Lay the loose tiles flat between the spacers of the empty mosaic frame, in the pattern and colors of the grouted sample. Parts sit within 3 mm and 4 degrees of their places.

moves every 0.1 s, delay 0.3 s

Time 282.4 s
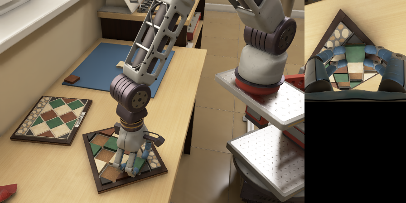C536 R486660397500600500458500409040t518472631i518528630m482528630r482472630e535525435

hold
Rt500504499i500496500m500496499r500504499
R500500500t500501500i500499500m500498500r500501500
Rt500499500i500501500m500501500r500499500
hold
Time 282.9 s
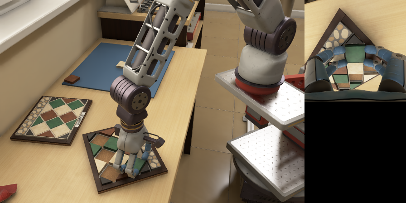C536 R486661397500600500458500409040t518472631i518528630m482528630r482472630e534526434

Rt500498500m500502500r500498500
Rt500497500i500503500m500504500r500496500
Ri500503500m500503500
hold
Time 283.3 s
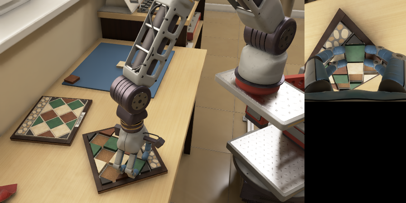C536 R486661397500600500458500409042t518471631i518529630m482529630r482472630e534526434

hold
R501499502
R502498504
R503500505
R502504505
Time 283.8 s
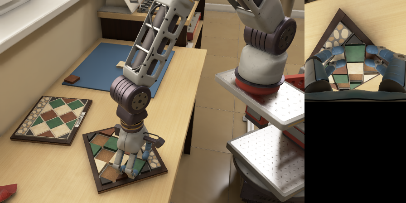C536 R486661397500600500458500409047t518468631i518531630m482532630r482468630e534526434

R501502503
R501498502
R500492502
R499487504
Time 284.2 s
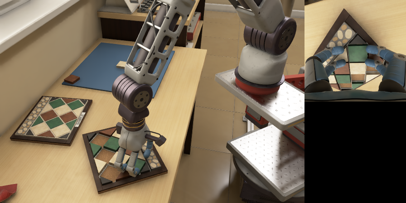C536 R487661399500600500458500409047t518468631i518532630m482532630r482468630e535525435

R498482511
R497480520500499499500
R495483534
R493490545500499500500
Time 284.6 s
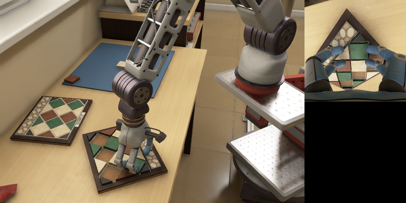C536 R487658400500600500458500409047t518468631i518532630m482532630r482468630e536523437

R492495551500499500500
R493498552500499500500
R493500553500499500500
R492500553501498500500
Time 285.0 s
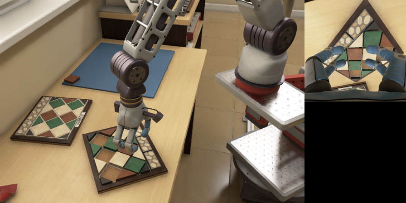C536 R485652411500600500459500409047t518468631i518532630m482532630r482468630e537517446

R492500554
R492500553500499500500
R492501553500499500500
R492500553
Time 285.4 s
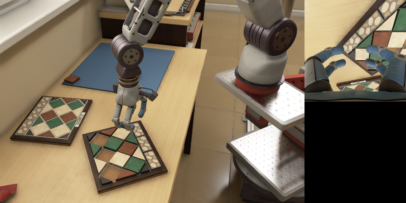C536 R482651437500600499461500408047t518468631i518532630m482532630r482468630e535513458

R492500553501499500500
R492500553
R492500553501499500500
R492499553
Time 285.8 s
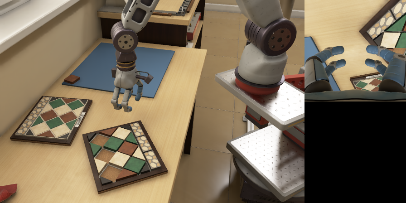C536 R478651460500600499462499407047t518468631i518532630m482532630r482468630e533512471

R492500553500499500500
R492500553500498500500
R492500553
R492500553501499500500
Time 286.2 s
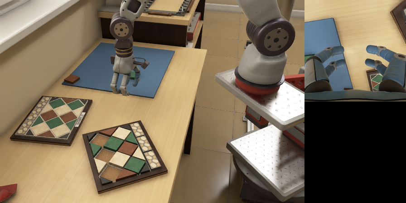C536 R475651483500600500464500407047t518468631i518532630m482532630r482468630e532512483

R492500554501499500500
R492500554
R492501553500499500500
R492501552
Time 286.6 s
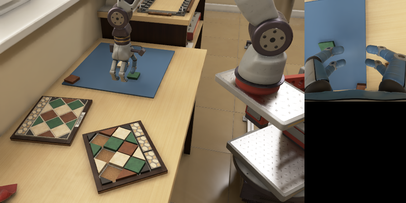C536 R472651507500600499466500406047t518468631i518532630m482532630r482468630e530515496

R492502551501499500500
R492505549501498501500
R494510539
R496512528
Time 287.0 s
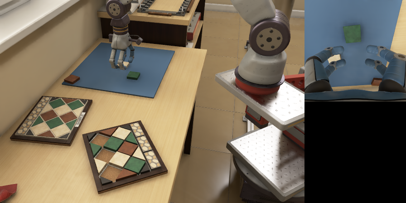C536 R468651530500600499467499405047t518468631i518532630m482532630r482468630e528519508

R498512515501499500500
R499510507
R499505502500499500500
hold
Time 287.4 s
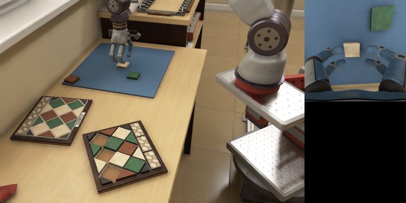C536 R466655547500600499469499405047t518468631i518532630m482532630r482468630e526525518

hold
hold
hold
hold
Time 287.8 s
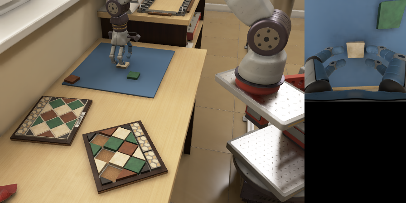C536 R465657549500600500470500404047t518468631i518532630m482532630r482468630e525527519

hold
R501504499
R501508499500501500500
R500511499
R500510499
R500507500
R500504500
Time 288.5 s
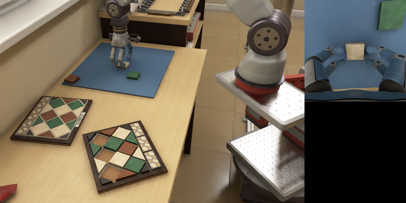C536 R466660548500600500470500405047t518468631i518532630m482532630r482468630e524528519

R500503500
R500501500
hold
hold
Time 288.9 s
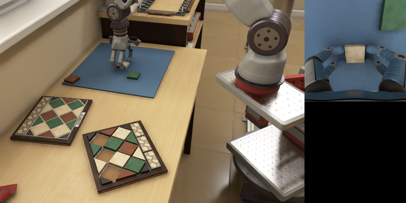C536 R466662548500600500470500405047t518468631i518532630m482532630r482468630e523530520

hold
Rt500501500i500498500m500498500r500501500
Rt500504500i500495500m500495500r500505500
hold
Rt500504500i500495500m500495500r500505500
Rt500502499i500498499m500498499r500501499
Rt500504498i500495498m500495498r500505498
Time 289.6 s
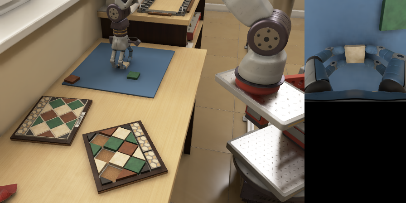C536 R466662548500600500470500405043t518470631i518529630m482529630r482471630e523530520

Rm500495498
hold
Ri500495499m500495499
Rt501504499r500505499
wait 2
R500499500
R500496500
R500492500i500494498m500494498
R500490499
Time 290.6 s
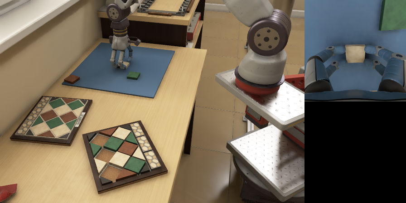C536 R466662548500600500470500405040t519472631i518528630m482528630r482472630e523530520

R500487495
R499484491500501500500
R499483485
R498485478500501500500
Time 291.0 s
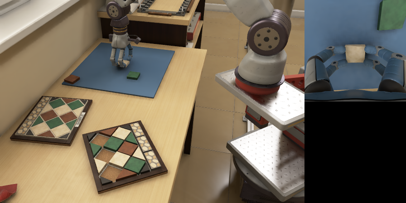C536 R466659548500600500470500405040t519472631i518528630m482528630r482472630e524528519

R498489471
R498493466500501500500
R497496461
R497499458500501500500
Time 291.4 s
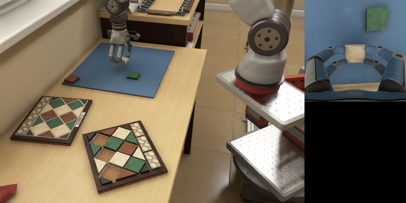C536 R465653542500600500468500405040t519472631i518528630m482528630r482472630e526523514

R497500456
R497500456500501499500
R497500457
R497500457499501500500
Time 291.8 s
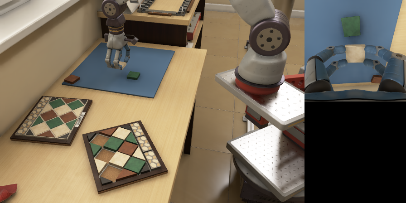C536 R464651528500600500467500405040t519472631i518528630m482528630r482472630e526520505

R497499456
R497499456500501500500
R497500457500502500500
R497500457
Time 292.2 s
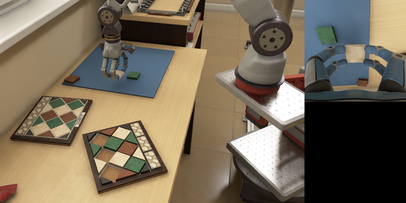C536 R463651506500600500466500406040t519472631i518528630m482528630r482472630e525519495

R497500457
R497500456500501500500
R497500456
R497500457499501500500
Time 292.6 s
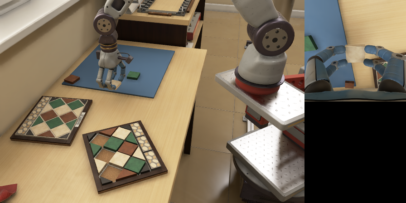C536 R461651488500600500464500407040t519472631i518528630m482528630r482472630e525518485

R497500457
R497500457500501500500
R496500456
R497500456499501500500
